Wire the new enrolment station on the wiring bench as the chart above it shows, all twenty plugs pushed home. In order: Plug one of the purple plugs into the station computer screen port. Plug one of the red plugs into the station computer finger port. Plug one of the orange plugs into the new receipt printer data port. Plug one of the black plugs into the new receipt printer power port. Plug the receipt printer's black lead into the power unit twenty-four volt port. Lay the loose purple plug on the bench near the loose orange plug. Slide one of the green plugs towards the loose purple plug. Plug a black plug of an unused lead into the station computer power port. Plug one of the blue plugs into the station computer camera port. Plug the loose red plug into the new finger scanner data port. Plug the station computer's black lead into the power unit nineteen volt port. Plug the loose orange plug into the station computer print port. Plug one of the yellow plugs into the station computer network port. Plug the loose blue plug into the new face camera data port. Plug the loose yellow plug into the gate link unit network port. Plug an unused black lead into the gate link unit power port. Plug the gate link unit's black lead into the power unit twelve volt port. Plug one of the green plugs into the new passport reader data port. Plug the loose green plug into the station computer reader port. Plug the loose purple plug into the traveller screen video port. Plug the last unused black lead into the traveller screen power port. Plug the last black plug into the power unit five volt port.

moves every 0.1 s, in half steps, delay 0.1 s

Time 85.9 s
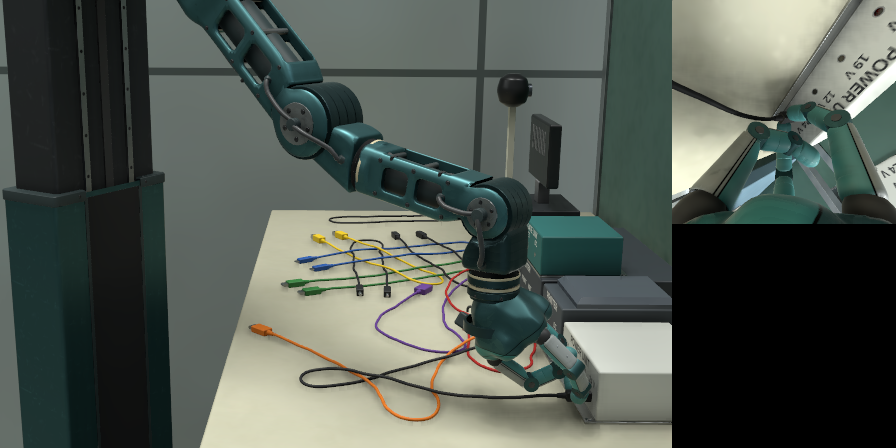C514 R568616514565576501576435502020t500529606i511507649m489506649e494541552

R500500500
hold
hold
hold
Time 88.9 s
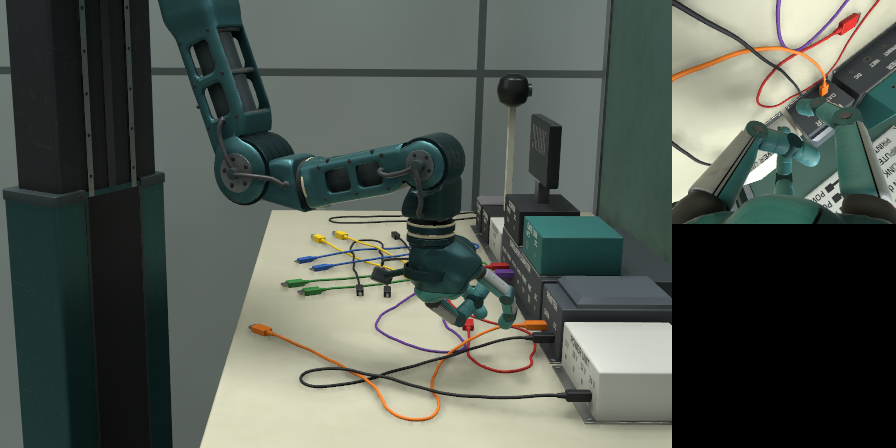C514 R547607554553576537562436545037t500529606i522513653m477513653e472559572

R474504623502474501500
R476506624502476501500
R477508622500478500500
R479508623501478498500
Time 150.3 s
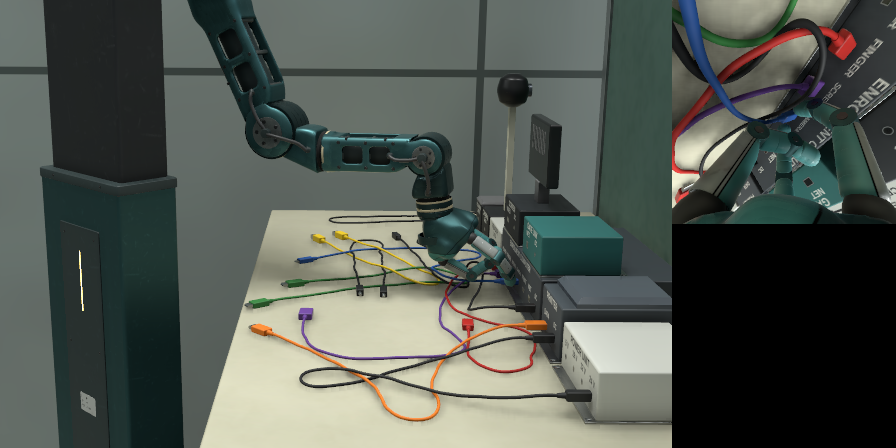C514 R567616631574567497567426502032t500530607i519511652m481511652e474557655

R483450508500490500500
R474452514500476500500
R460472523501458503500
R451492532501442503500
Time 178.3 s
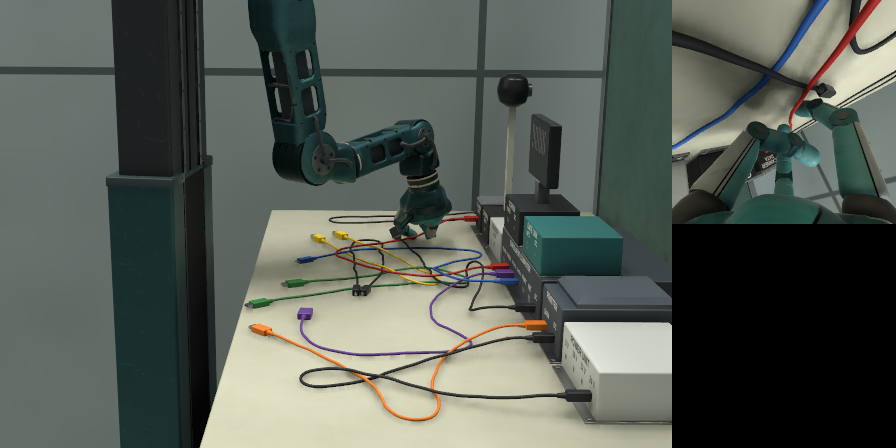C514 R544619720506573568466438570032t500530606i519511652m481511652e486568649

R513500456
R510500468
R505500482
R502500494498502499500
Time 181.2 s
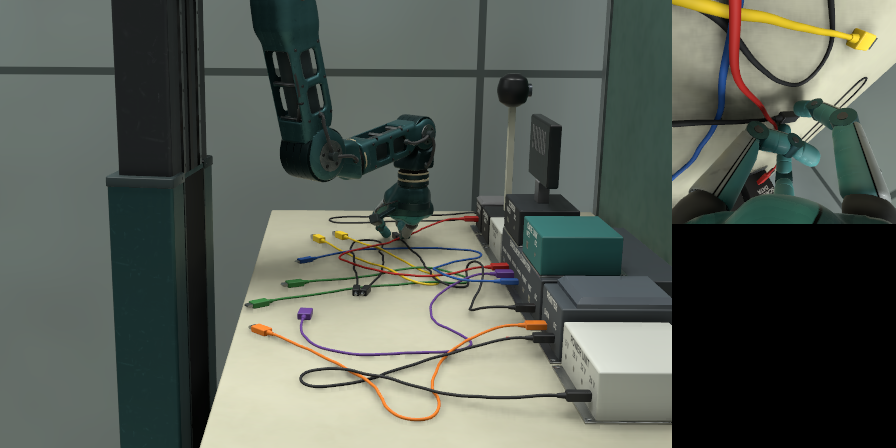C514 R530620723485577563483436575032t500530606i519511652m481511652e489567653

R500500500
Ri493496501m507496501
Ri485491492m515491492
Ri485491492m515491492
Ri485491491m515491491
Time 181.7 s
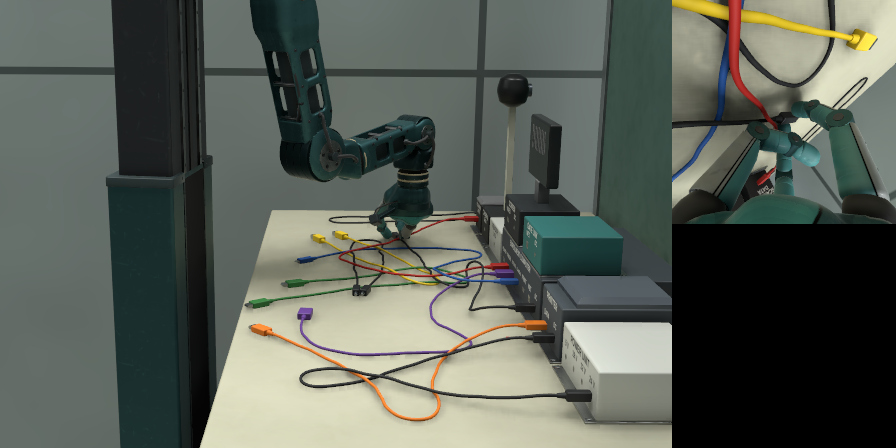C514 R530620723486577563482436575024t500530607i514508652m486508652e489567653

Ri485492490m515492490
hold
hold
Rt500500499
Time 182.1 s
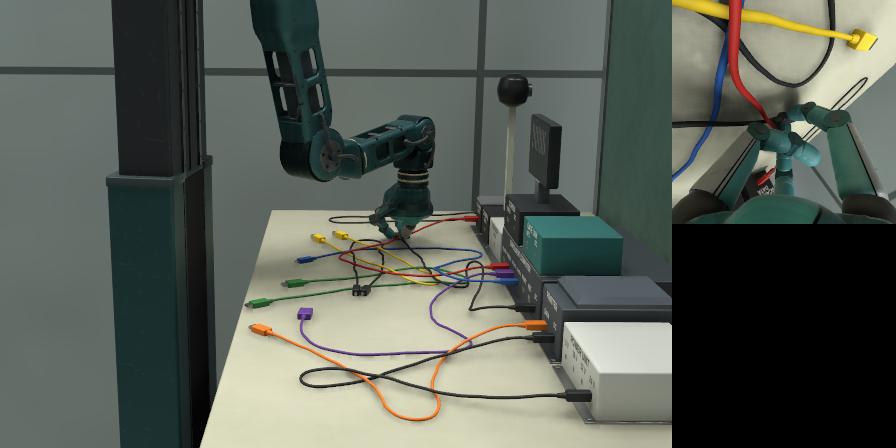C514 R530620723486577562482436575021t500530607i511507649m489507650e489567653

Rt500499497i486492491
hold
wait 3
R497488512
R495474525
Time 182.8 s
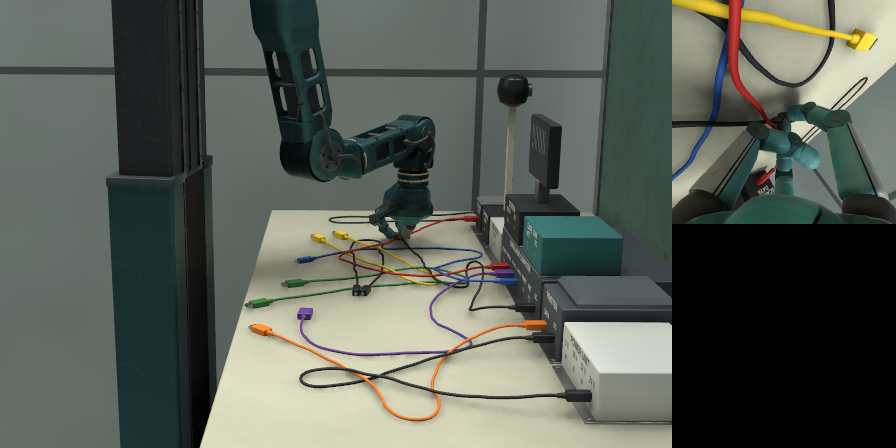C514 R530620723486577562483436575020t500529604i511507649m489507650e489567653

R493458532
R493448529
R494448523
R496458517
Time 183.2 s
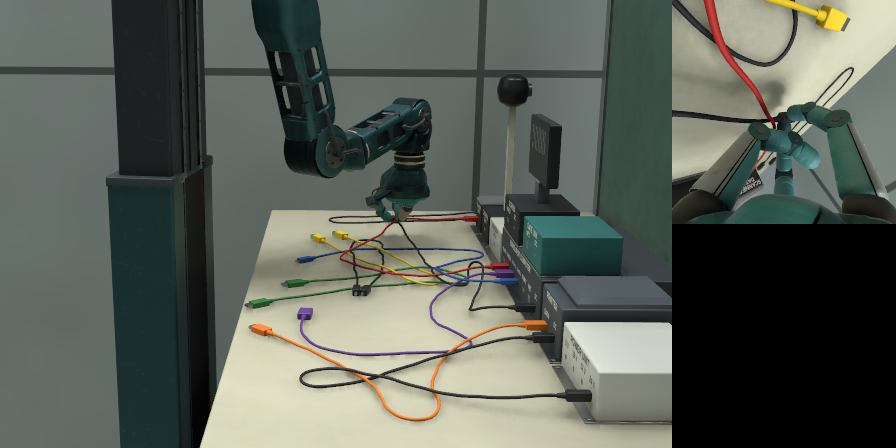C514 R529611729486577562482436575020t500528604i511507649m489507650e491566656

R497478508
R499492502
hold
R500500500
hold
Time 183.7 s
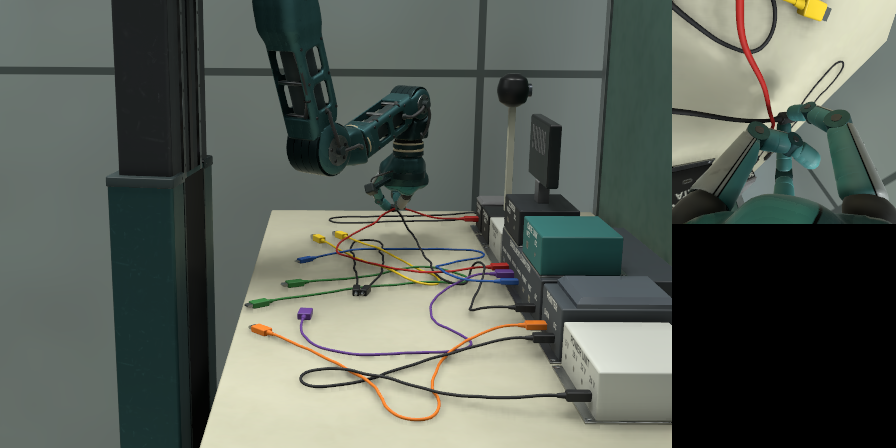C514 R528607730486577562483436575020t500529604i511507649m489507650e492566658

hold
R500490500e500490500
R500478500e500478500
R500472500e500472500
R500480500e500480500
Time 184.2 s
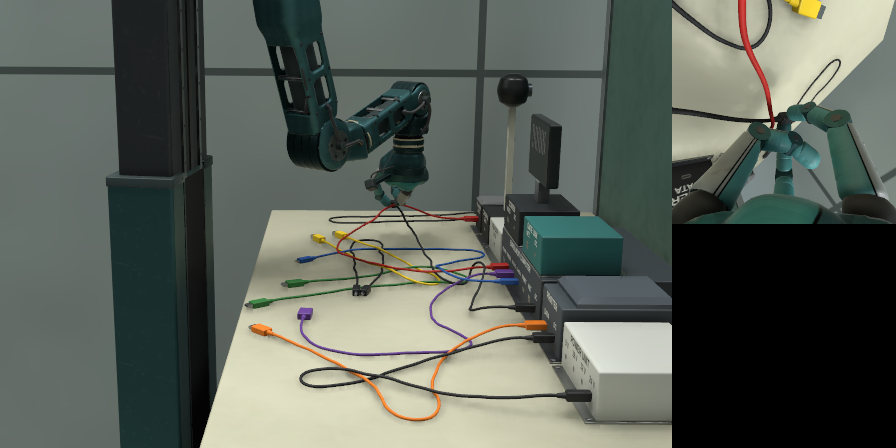C514 R528604730486577562482436575020t500528604i511507649m489507650e492564658

hold
hold
hold
R500500500
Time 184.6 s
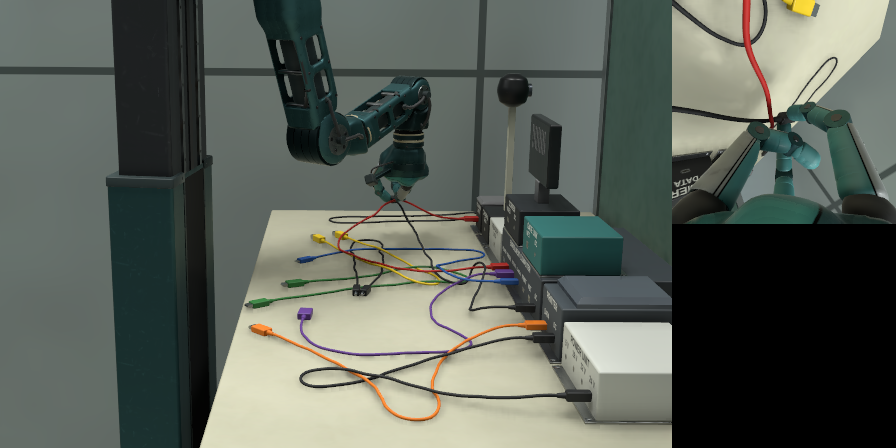C514 R528603730486577562482436575020t500529604i511507649m489507650e492561658

hold
hold
R503500488500510500500
R506498473500524500500
R508498457500538500500
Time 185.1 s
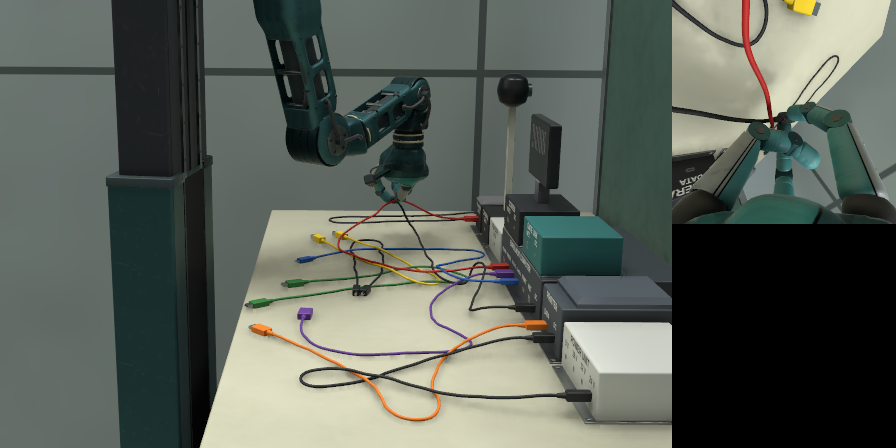C514 R529603729488577563486436576020t500528604i511507649m489507650e491561658

R510498446500548500500
R513498439500554500500
R514498437500556500500
R513498439500558500500
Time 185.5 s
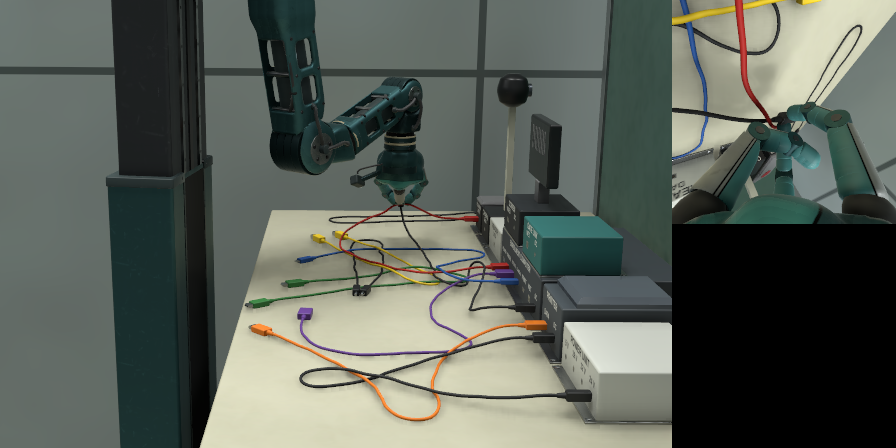C514 R532602718510577563512436576020t500529604i511507649m489507650e485564650

R511498437500558500500
R511498437500558500500
R511500437500558500500
R512500440500558500500
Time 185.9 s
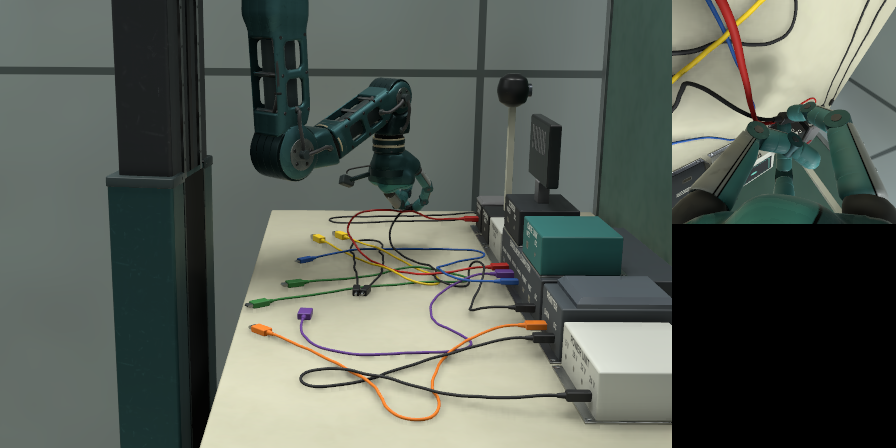C514 R535602705535577554541436565020t500529604i511507649m489507650e478565642

R513500441500558500500
R513500441500558500500
R513500441500560500500
R513500441500560500500
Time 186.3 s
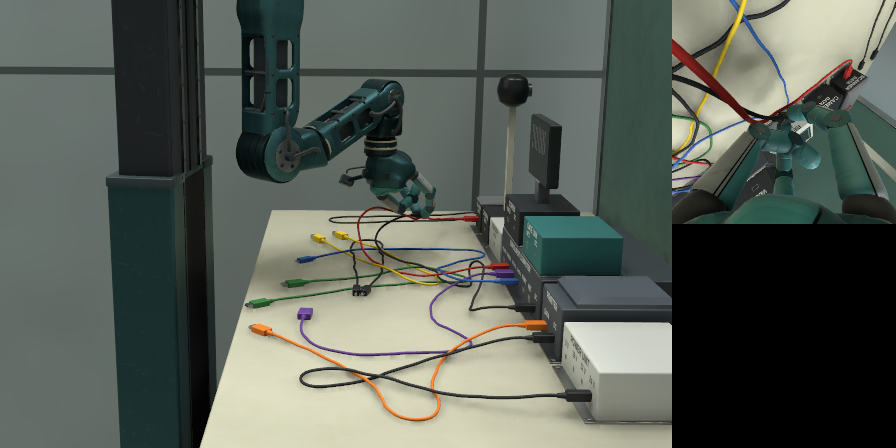C514 R538602692553577536564436543020t500529604i512507649m489506650e472564637

R515500442500558500500
R513500441500558500500
R513500441500558500500
R511500442498558499500
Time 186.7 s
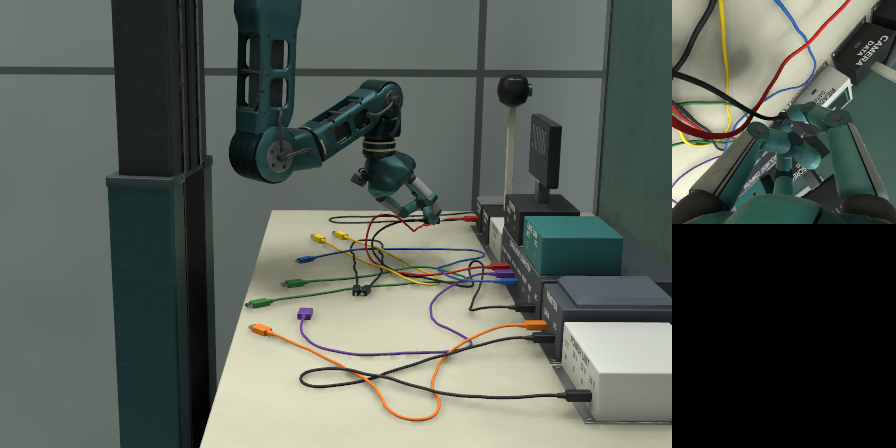C514 R541602679563577511576436513020t500529604i512507649m489506649e470564635

R511500442498558499500
R508500438500558500500
R508500438500558500500
R507500437500558500500
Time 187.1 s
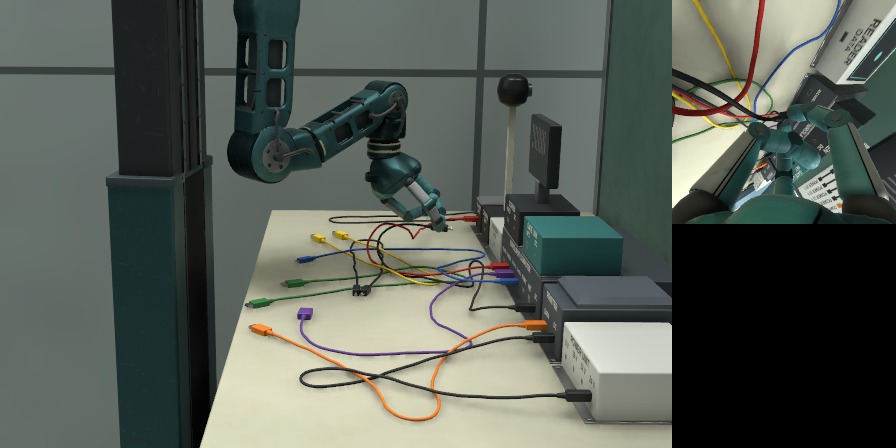C514 R543602666562577485574436482020t500528604i512507649m489506649e469564635

R510502436500558500500
R509502434500558500500
R509502434498558499500
R509502434498558499500
